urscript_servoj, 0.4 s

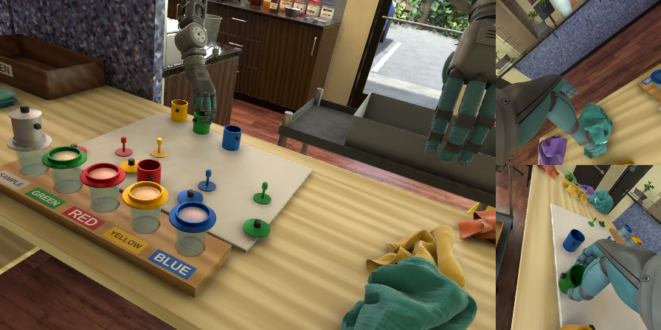R joints -48 71 -10 110 100 -16 -72, 227 -354 60, 0 0 -100, 57 82 0, 47, tips 15 15 124, 24 76 126, 6 77 125, -10 40 66. L joints 60 50 -69 104 41 -69 56, 596 207 323, 0 0 -100, -100 0 0, 96, tips 15 12 123, 21 -106 124, 4 -106 125, -13 -107 122. Torso joints 548. Camera 1085 153 471, -81 -32 -49, -44 88 15
servoj([-0.8404, 1.2372, -0.1824, 1.9178, 1.7452, -0.2729, -1.2635]) # right
rq_move(131) # right
set_thumb([0.015, 0.015, 0.124]) # right
set_index([0.024, 0.076, 0.126]) # right
set_middle([0.006, 0.077, 0.125]) # right
set_ring([-0.010, 0.040, 0.066]) # right
servoj([1.0559, 0.8642, -1.2125, 1.8190, 0.7220, -1.2125, 0.9773]) # left
rq_move(0) # left
set_thumb([0.015, 0.012, 0.123]) # left
set_index([0.021, -0.106, 0.124]) # left
set_middle([0.004, -0.106, 0.125]) # left
set_ring([-0.013, -0.107, 0.122]) # left
set_torso([0.548])

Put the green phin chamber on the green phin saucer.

rq_move(177) # right
set_thumb([0.016, 0.029, 0.123]) # right
set_index([0.023, 0.069, 0.125]) # right
set_middle([0.006, 0.071, 0.124]) # right
set_ring([-0.010, 0.040, 0.063]) # right
